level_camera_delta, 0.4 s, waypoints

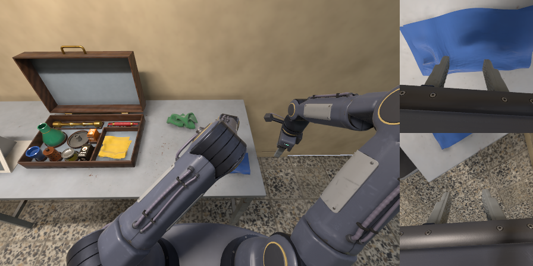R 321 618 405, 0 100 1, 42 -1 91, 50. L 102 726 439, 0 100 0, 97 0 -23, 54. Base. Head 0 52. Camera 801, 0 79 62, 100 0 0

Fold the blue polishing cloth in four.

R514490496499510500500 L512555506500476500500 B500500500
